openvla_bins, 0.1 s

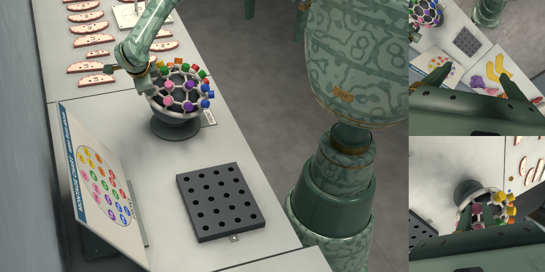R -168 -144 1537, 10 34 94, -27 -90 35, 23. L 138 -226 1039, -2 73 69, 74 47 -48, 110. Base. Camera 1959, 2 -73 -69

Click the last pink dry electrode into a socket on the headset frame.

131 129 132 128 128 128 29 128 128 128 128 128 128 255 128 128 128
